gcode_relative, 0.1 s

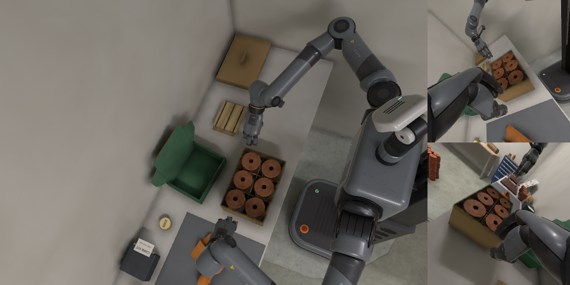R 485 -53 151, -1 5 -100, 0 100 5, 29, tips 17 25 124, 26 71 125, 6 70 125, -13 40 67. L 420 361 244, 0 -1 -100, -17 99 -1, 26, tips 16 -25 124, 25 -68 125, 6 -68 125, -13 -40 67. Base. Camera 255 445 1468, 27 -29 -92, -91 -39 -14

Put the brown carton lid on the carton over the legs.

T1 G91 G1 X11.1 Y-19.2 Z-0.3 A0.1 B-0.1 C-4.2 S21.4
T1 M100 (thumb) 1.0 7.1 -2.0
T1 M100 (index) 0.0 -3.3 -1.0
T1 M100 (middle) 0.0 -3.0 -1.0
T1 M100 (ring) 0.0 0.0 -2.1
